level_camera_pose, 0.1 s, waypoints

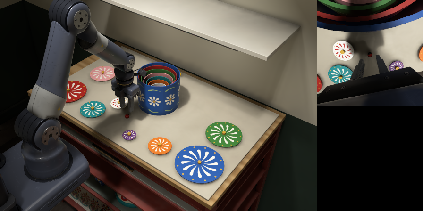R -130 970 1166, 0 100 0, 79 0 -62, 36. Base. Camera 1038, 0 64 77, 100 0 0
R467743542500600500579500438036 B500500500

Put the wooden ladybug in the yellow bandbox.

R468743542500600500579500438036
